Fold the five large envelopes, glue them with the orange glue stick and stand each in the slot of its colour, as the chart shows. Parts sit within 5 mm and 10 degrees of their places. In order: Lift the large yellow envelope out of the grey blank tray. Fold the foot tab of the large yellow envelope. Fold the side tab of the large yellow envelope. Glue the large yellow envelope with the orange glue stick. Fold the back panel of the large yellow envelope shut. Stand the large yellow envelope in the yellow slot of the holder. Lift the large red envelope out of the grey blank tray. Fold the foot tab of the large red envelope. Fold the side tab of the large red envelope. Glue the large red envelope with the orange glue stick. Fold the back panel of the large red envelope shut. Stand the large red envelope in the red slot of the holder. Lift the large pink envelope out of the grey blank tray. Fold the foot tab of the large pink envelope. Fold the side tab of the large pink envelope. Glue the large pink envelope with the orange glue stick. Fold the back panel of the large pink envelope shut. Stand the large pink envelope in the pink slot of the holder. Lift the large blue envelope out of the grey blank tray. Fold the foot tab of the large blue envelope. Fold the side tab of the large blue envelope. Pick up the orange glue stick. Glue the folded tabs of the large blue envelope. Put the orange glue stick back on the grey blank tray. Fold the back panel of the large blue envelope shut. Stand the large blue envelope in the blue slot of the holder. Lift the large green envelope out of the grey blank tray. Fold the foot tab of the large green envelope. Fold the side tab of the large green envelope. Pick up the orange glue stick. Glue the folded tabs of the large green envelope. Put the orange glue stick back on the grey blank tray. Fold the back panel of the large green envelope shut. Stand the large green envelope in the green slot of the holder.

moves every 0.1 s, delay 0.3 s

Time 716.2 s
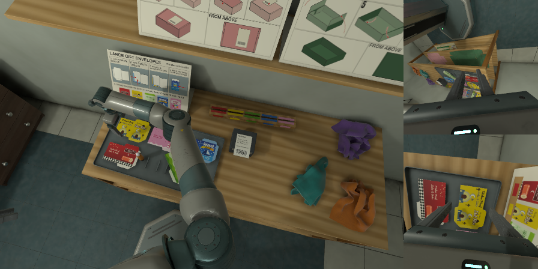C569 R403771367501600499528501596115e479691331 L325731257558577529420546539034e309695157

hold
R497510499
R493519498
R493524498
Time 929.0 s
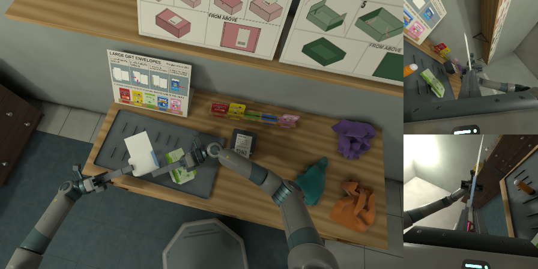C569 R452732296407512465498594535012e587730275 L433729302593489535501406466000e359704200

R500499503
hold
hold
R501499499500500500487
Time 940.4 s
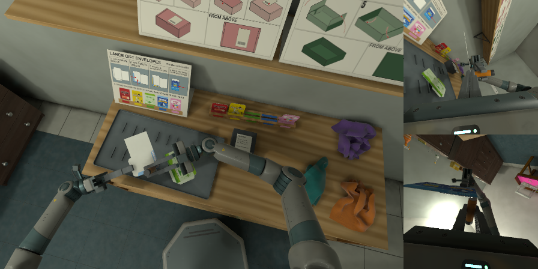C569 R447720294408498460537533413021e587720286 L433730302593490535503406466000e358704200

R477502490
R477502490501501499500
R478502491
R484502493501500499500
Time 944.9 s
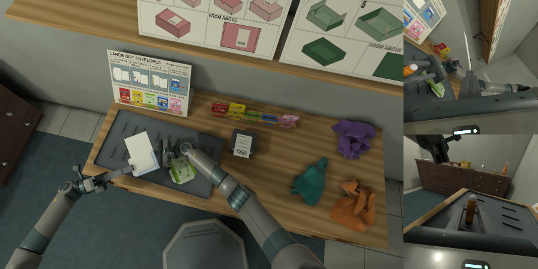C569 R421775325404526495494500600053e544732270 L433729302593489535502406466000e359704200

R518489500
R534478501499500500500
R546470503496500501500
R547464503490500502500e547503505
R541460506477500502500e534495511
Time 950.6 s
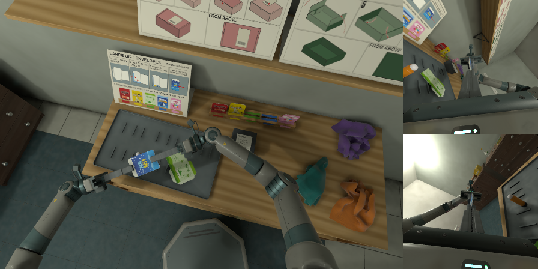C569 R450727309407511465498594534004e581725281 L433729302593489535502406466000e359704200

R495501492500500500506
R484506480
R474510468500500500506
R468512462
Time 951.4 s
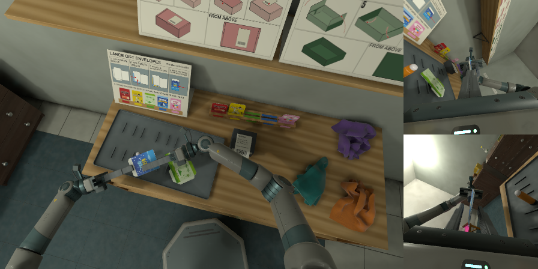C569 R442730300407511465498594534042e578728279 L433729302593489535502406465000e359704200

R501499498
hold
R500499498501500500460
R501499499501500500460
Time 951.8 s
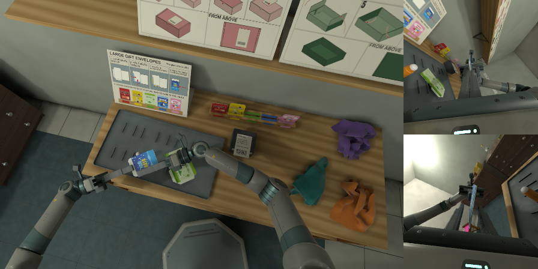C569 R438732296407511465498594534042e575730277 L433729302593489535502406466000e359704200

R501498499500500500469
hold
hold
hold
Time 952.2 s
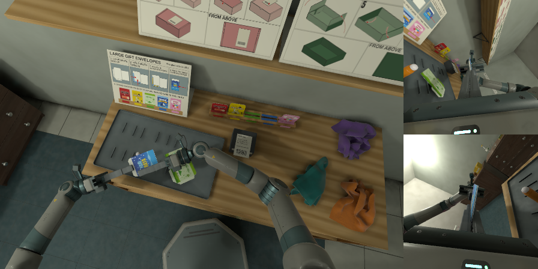C569 R438732296407511465498594535002e575730277 L433729302593489535502406466000e359704200

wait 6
B500500498
B500500492
B500500483
B500500473
B501500465
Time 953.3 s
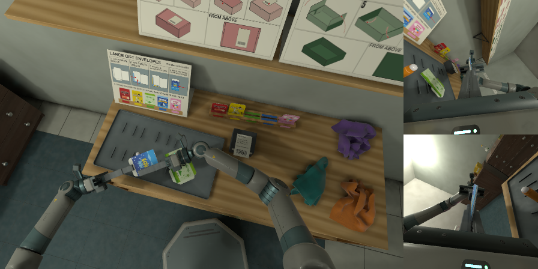C569 R439731296407511465499594534002e575730277 L433729302593489535502406466000e359704200

B501500457
B500500449
B500500442
B501500436
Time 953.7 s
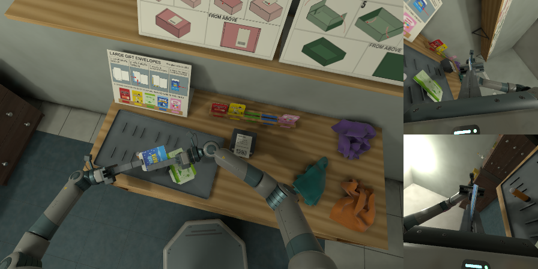C569 R449731302404511474502594534002e582730272 L444729309596489526499406466000e360704212

B501500430
B501500426
B501500423
R501499499 B501500421
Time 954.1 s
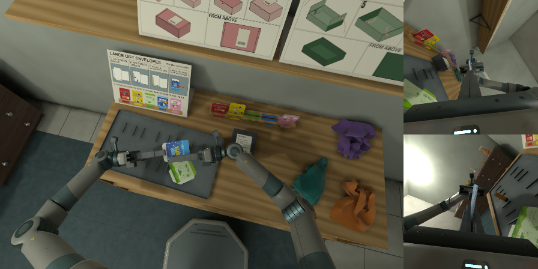C569 R472731312401511492508594534002e596730258 L468729319599489508492406466000e368704238

B500500419
B500500419
B501500420
B501500422
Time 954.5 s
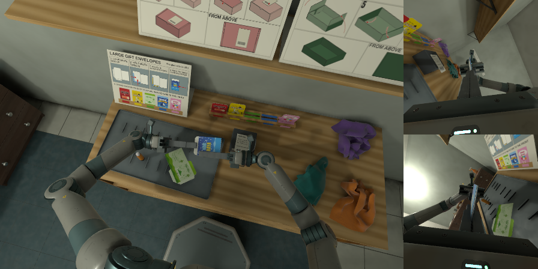C569 R504731318402511515516594531002e611730237 L502729326598489485485406469000e384704270

B501500424
B501500428
B501500434
B500500440
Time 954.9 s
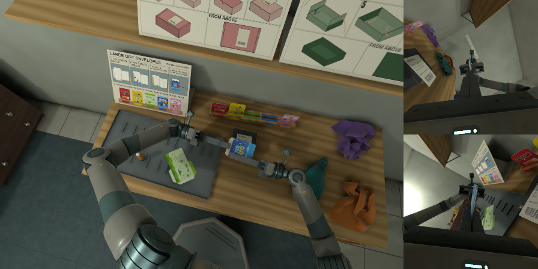C569 R536731316408511539522594526002e621730211 L536729324592489462478406474000e409704298

B500500446
B500500453
B501500461
B501500470
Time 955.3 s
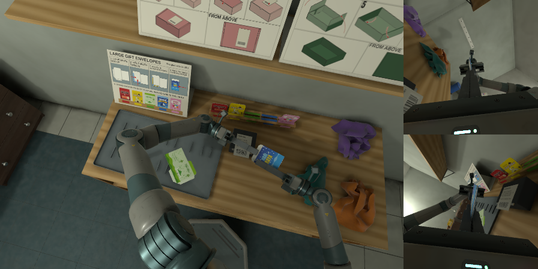C569 R562731309418511556527594521002e625730188 L564729317582489444473406479000e435704317

B500500479
B500500488
hold
hold
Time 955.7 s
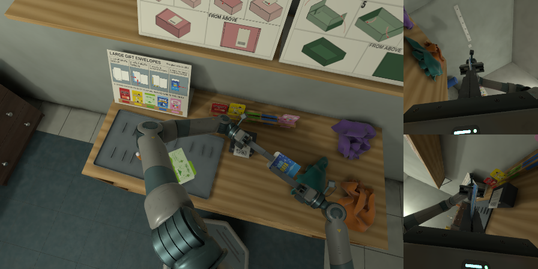C569 R576731302424511564529594518002e625730175 L578729310576489436471406482000e452704326

hold
hold
hold
R500499498500500500524
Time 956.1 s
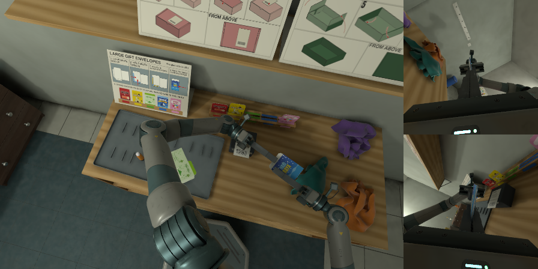C569 R577731302425511565530594518002e624730172 L580729309575489435470406482000e455704327

hold
hold
hold
R506498493 L500499499
R522495478
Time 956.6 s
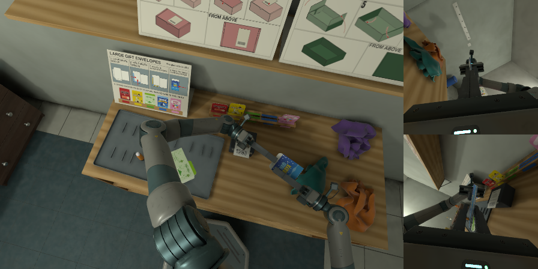C569 R577731302425511565530594518026e624730172 L580729309575489435470406482000e455704327

R540493464
R551492453
R555491450501500500504
R554488449
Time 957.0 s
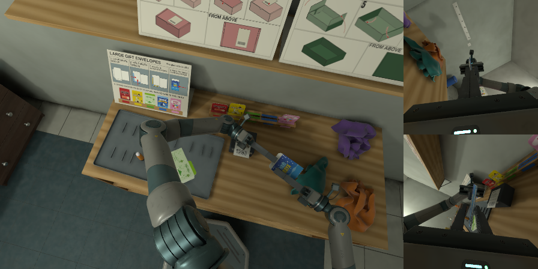C569 R579731300425511565530594518026e626730170 L580729310575489435470406482000e455704327

R551484450501499501510 L500500502505500498500
R545477451 L503502508519500494500
R536475456 L506504514532500489500
R523481470 L507505518541500487500
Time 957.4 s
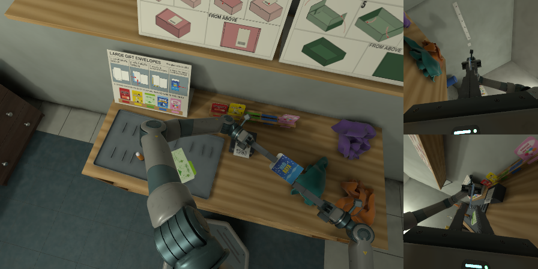C569 R596729285426511566530594518030e633727156 L580729309575489435470406482000e455704327

L507507520544502485500
L507507521545504485500
R500498498 L507507522545506485500
L507506522545508486500
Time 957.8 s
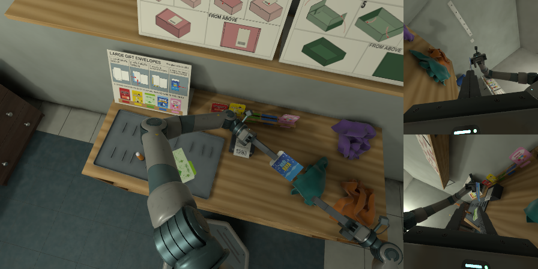C569 R610722271425511566529594518039e638722144 L581731313574500433462418457000e456702329

L507506522545510486500
L506506521544513486500
L506506521543516487500
L506506522542518488500
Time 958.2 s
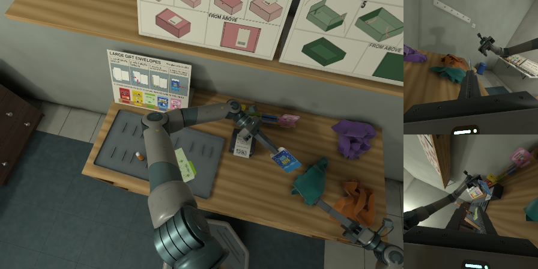C569 R610721270425510565529594518039e639721143 L584733321572522434447456427000e459697332

L505506522542520488500
L505506523541521489500
L504505523540523490500
L504505523539526491500
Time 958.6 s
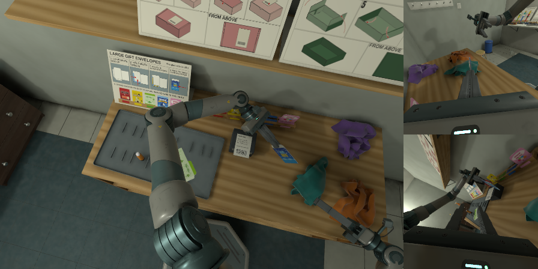C569 R610721270425510565529594518039e639721143 L586736328567543439431503427000e463694336

L504505522538528491500
L504505522537530492500
L504505522535531494500
L503504523534532495500
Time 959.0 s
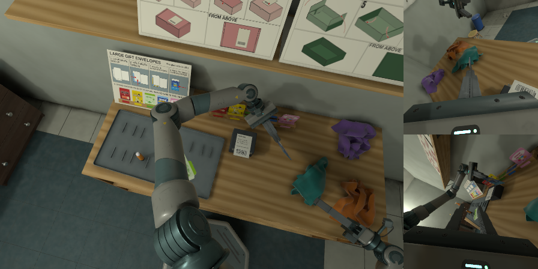C569 R610721270425510565529594518039e639721143 L587738336558561447419540457000e470691339

L503504523533534496500
L502504523532536497500
L502504523530537499500
L502504523528538501500
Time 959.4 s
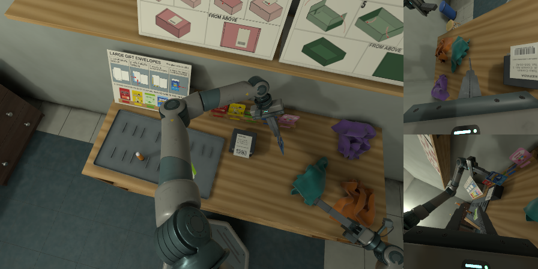C569 R610721270425510565529594518039e639721143 L589740343547577456416554507000e478688341

L502503523527539502500
L502502523525541503500
L501502523523542504500
L501502523521542506500
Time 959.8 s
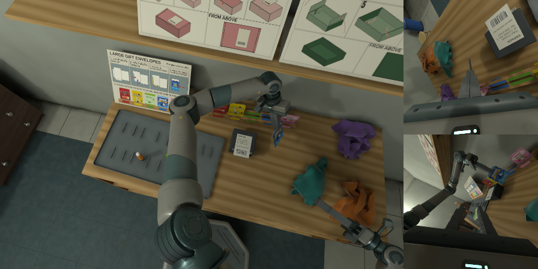C569 R610721270425510565529594518039e639721143 L589742352533589469431545557000e487685343

L500502523520542508500
L501502524518542509500
L501503526516538509500
L502505529512531507500
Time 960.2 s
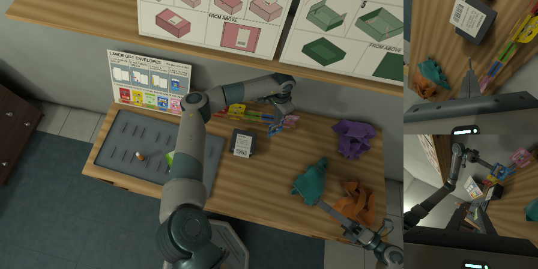C569 R610721270425510565529594518039e639721143 L590743359517597482466523591000e497682344

L504508533509521505500
L505511538505512503500
L505512535
L503508524
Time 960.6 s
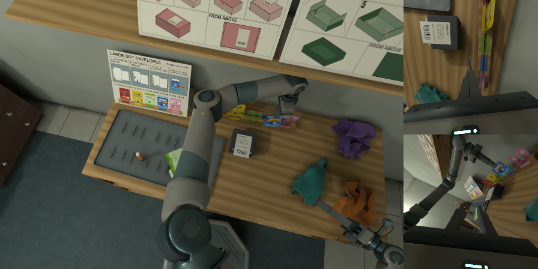C569 R610721270425510565529594518039e639721143 L591745368503600496507504600000e507678344

L502504511
hold
hold
hold
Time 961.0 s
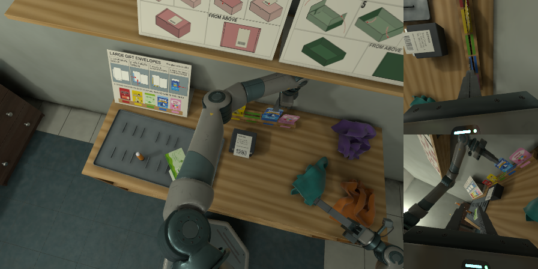C569 R610721270425510565529594518039e639721143 L592749380500600499517501598000e515677343

hold
hold
hold
L500498498
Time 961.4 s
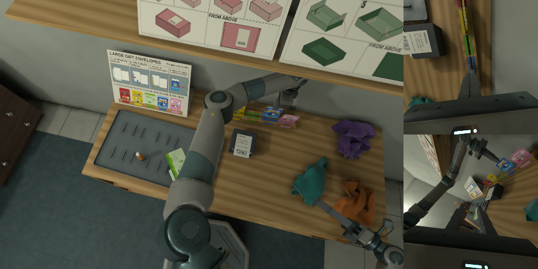C569 R610721269425510565529594518039e639721143 L593749381500600500517500598000e516677343

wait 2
L502500499501500503500
L504501498501500506500
L506502498502500508500
L506501498502499508500
hold
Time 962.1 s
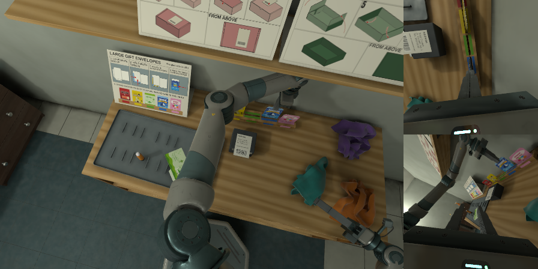C569 R610721270425510565529594518039e639722143 L593749381498600500517500599000e517677343

L501499498501500503500
hold
hold
L500499499
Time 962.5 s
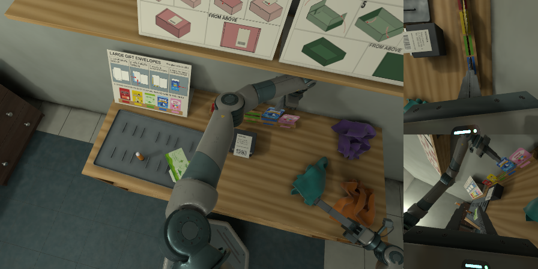C569 R610721269425510565529594518039e639721143 L595750380491600502517500599000e525676340

hold
hold
L499499499
L498500500
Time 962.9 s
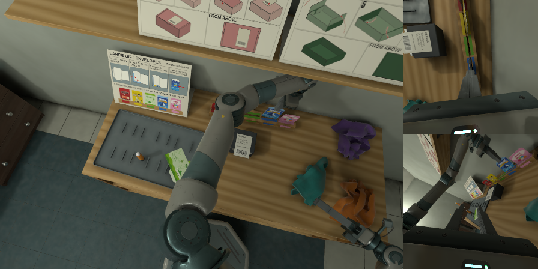C569 R610721270425510565529594518039e639721143 L595750380490599502517500599000e525676340

L498502501500500501500
L499504500
L500505499
L500506499
L499506499
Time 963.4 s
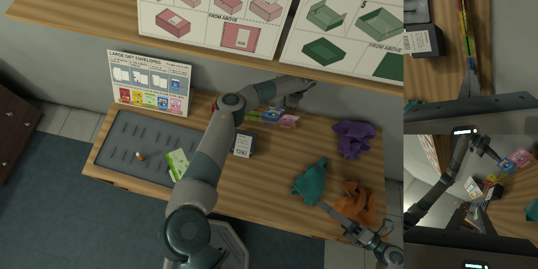C569 R610721269425510565529594518039e639721143 L595751381490599502517500599000e526676340

L499506499
L501503498
L504501498
L503500498500500498500
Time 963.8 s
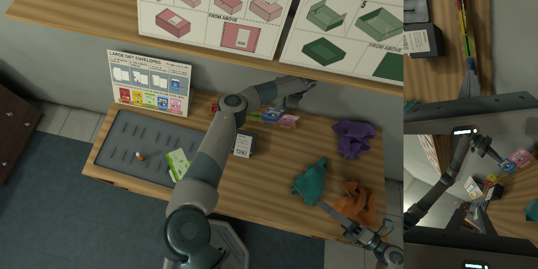C569 R610721269425510565529594518039e639721143 L595753381489599502517500599000e527677339

L500501498500500497500
L497502499499500495500
L495502500499500495500
L494502500499500494500
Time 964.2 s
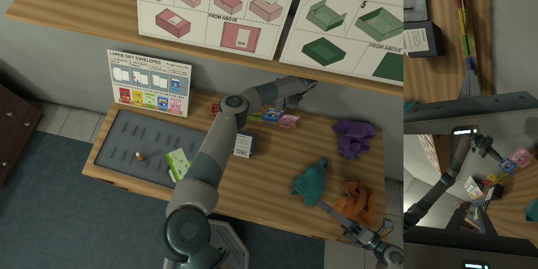C569 R610721270425510565529594518039e639721143 L596754381489599502517500599000e528677339

L495502499499500494500
L494502500499500495500
L496502501498500497500
L498502503497500498500
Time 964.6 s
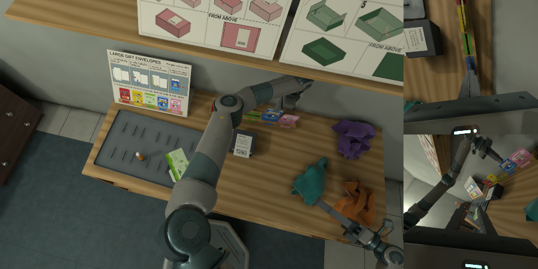C569 R610721270425510565529594518039e639721143 L595755381495600501517500599000e523679340

L500502504497500499500
L500503502497500500500
L499504501
L499505499
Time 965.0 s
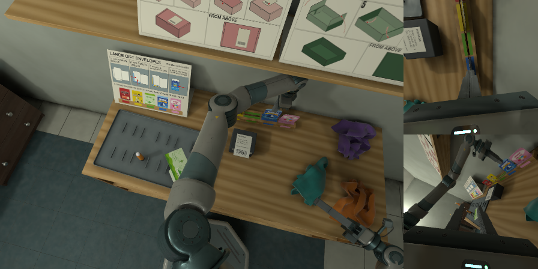C569 R610721269425510565529594518039e639721143 L594757382499600499517501599000e520680341

L499506499
L499505499501500500500
L499503499
L499499499500500500500
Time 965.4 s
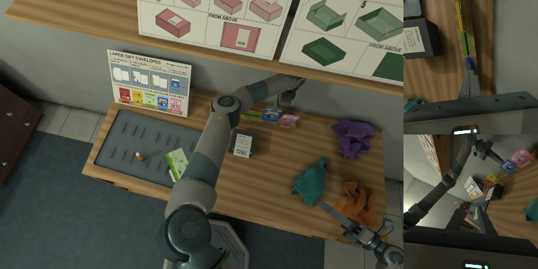C569 R610721270425510565529594518039e639721143 L594758382499600496517504598000e522680340

hold
hold
hold
hold
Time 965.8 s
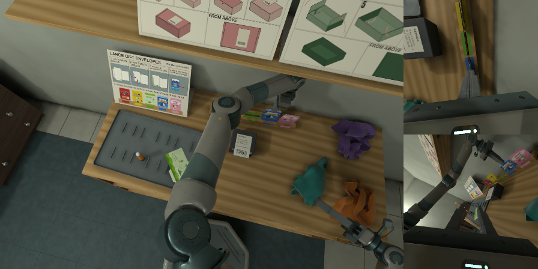C569 R610721269425510565529594518039e639721143 L594759382499600496517504598000e523680340

hold
L499499499501500500524
hold
hold
L500498499
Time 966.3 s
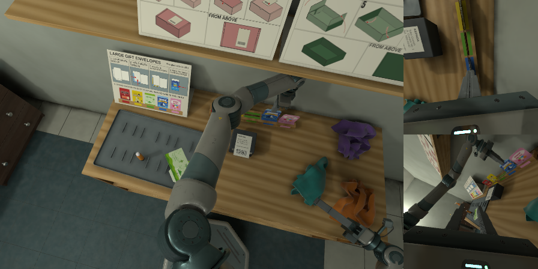C569 R610721269425510565529594518039e639722143 L594759382499600496517505598000e523680340

L500495498
L500482497500499499500
L499471495499495499500
L499469489496485499500
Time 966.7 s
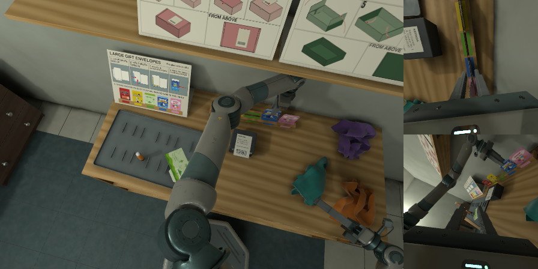C569 R610721270425510565529594518039e639722143 L594759383499600496517504598024e523680340

L499475481492475499500
L499482475488465500500
L500487471486459500500
L499489468484456501500
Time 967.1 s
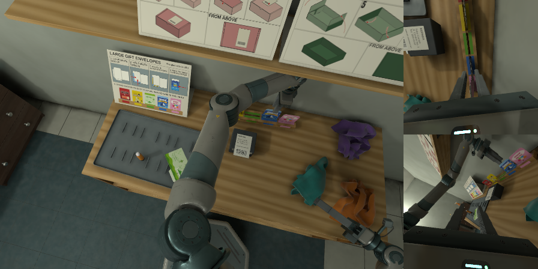C569 R610721270425510565529594518039e639721143 L594752382500600495511505599024e520678341

L498489467483456502500
L498488467482456503500
L498488467481457505500
L497487467479457506500
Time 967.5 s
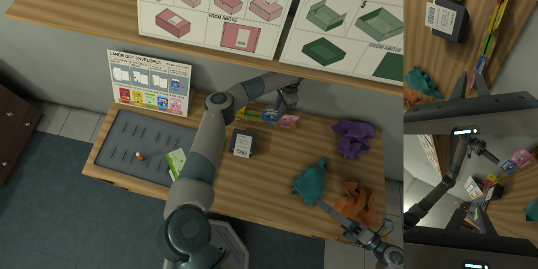C569 R610721270425510565529594518039e639722143 L594748373505598482469519593024e516679342

L496487467478458508500
L495486466477459509500
L494485466475460510500
L493485466474462512500
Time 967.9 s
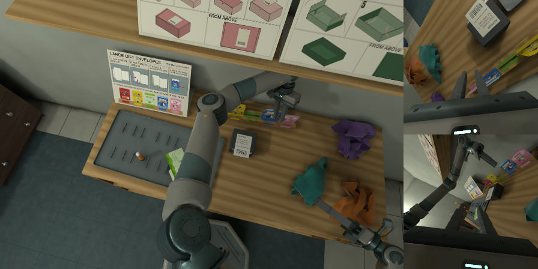C569 R610721269425510565529594518039e639721143 L593744363514593467429533562024e510682343

L493484466472463513500
L493483465471465514500
L492483465470466515500
L491481465468468516500
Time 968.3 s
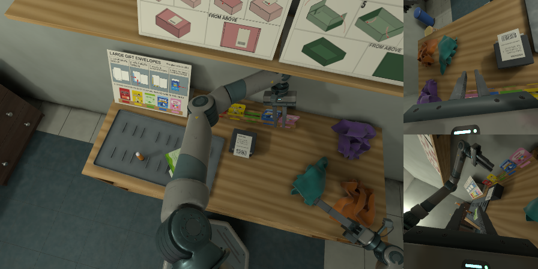C569 R610721270425510565529594518039e639721143 L592740352523584451407534514024e502685342

L490481465467469517500
L489480466466471518500
L488479466465474519500
L487478466463476519500e472513492
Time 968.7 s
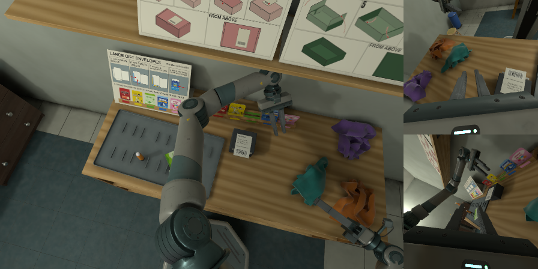C569 R610721270425510565529594518039e639721143 L589735341533570437407515468024e493689342

L486478465462478519500
L485477465461481520500
L483476466460483520500
L482475466459486520500
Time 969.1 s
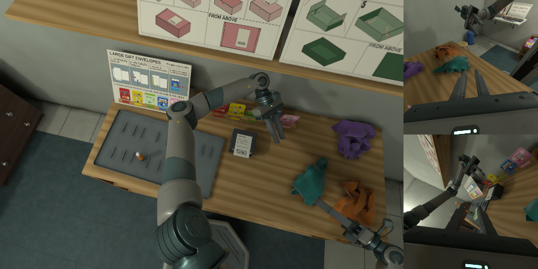C569 R610721270425510565529594518039e639721143 L586729330543551425422479441024e482692340

L481475466458488520500
L480474467457491520500
L479474467456494519500
L478473468456496519500
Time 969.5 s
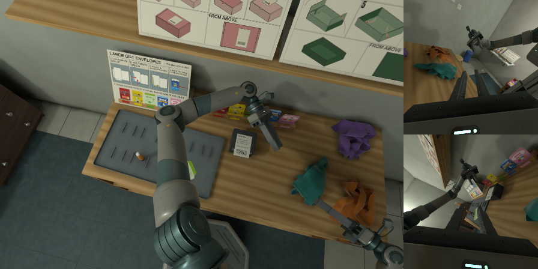C569 R610721270425510565529594518039e639721143 L581721319551526418444437446024e470695337

L479475470459498517500
L485482479471499512500
L492490488484500506500
hold
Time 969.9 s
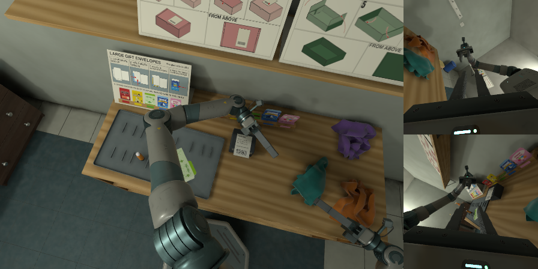C569 R610721270425510565529594518039e639721143 L574713309556497417466408480024e459696333

L499498498
hold
hold
hold
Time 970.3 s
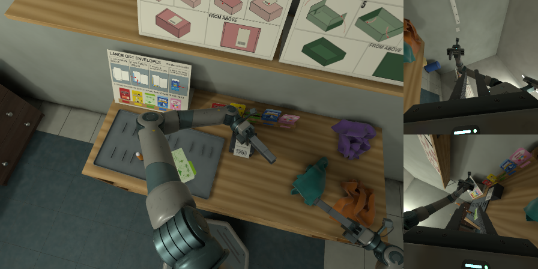C569 R610721270425510565529594518039e639721143 L570709304558482420476403504024e454696331

hold
L499499498
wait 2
B500500501
B500500505
B500500513
B500500523
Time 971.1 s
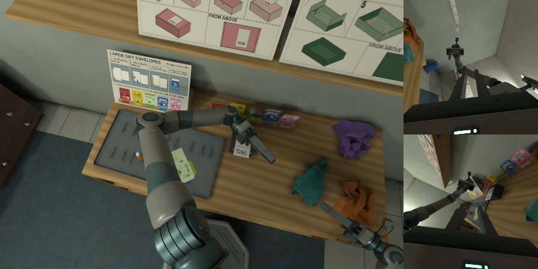C569 R610721270425510565529594518039e639721143 L570709304558482420476403505024e454696331

B500500532
B499500541
B499500548
B499500555
